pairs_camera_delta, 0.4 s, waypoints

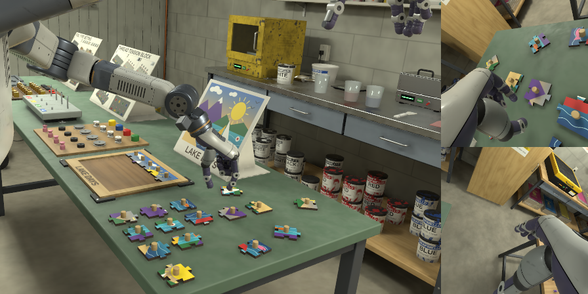R 204 -172 605, -7 95 31, 96 -1 27, 96, tips 15 -12 123, 21 106 124, 4 106 125, -13 107 122, -28 104 102. L -1 91 1067, -8 95 31, -99 -9 4, 18, tips 15 -24 124, 15 -70 125, 6 -43 74, -10 -40 66, -21 -39 60. Camera 478, 7 -95 -31

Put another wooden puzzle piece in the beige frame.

R: position x=+0 y=+0 z=+0 rotation rx=+0.1 ry=+0.0 rz=+0.0 | L: position x=+33 y=+30 z=-27 rotation rx=-1.8 ry=+19.5 rz=+6.0 grip=-1 thumb thumb_x=+0 thumb_y=+0 thumb_z=+0 index index_x=+0 index_y=+1 index_z=+0 middle middle_x=+0 middle_y=+0 middle_z=+0 ring ring_x=+0 ring_y=+0 ring_z=+0 little little_x=+0 little_y=+0 little_z=+0
